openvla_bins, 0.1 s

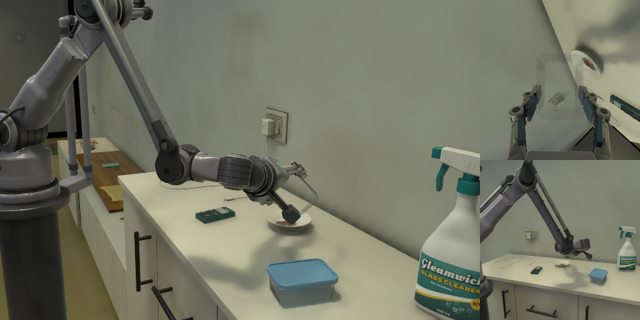R 98 54 901, 44 15 88, -70 67 24, 68. Camera 407, 3 -97 -25

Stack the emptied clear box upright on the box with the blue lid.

127 130 120 109 126 116 156
